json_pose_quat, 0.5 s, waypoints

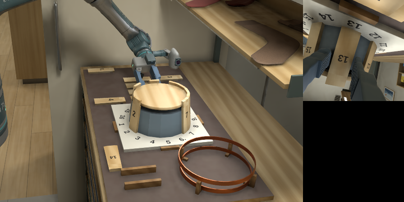R 726 -50 97, 19 -89 -42, 98 21 0, 45. Base. Camera 481 -1285 701, 16 87 -46, 99 -15 5
{"arm": {"position": [0.726, -0.050, 0.097], "rotation": [0.419, 0.531, 0.656, -0.336], "gripper": 0.045}, "base": [0.000, 0.000, 0.000]}

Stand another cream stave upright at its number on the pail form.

{"arm": {"position": [0.726, -0.049, 0.097], "rotation": [0.420, 0.530, 0.656, -0.336]}}
